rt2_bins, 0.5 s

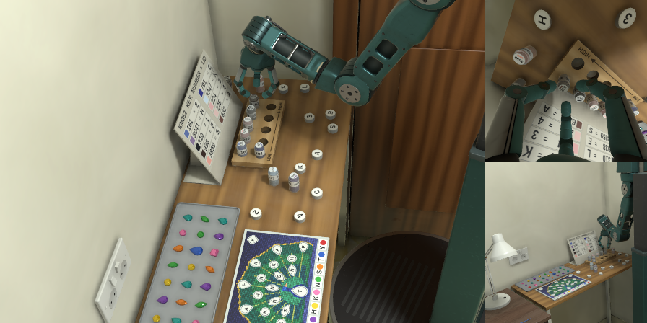R 533 -47 86, 8 8 -99, -46 89 4, 38, tips 0 -27 152, 24 14 152, -24 14 152. Base. Camera -205 1067 1258, 40 -55 -74, -86 -51 -9

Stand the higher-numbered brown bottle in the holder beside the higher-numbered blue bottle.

0 202 93 128 139 119 112 189 128 128 128 128 128 128 128 128 128 128 128 128
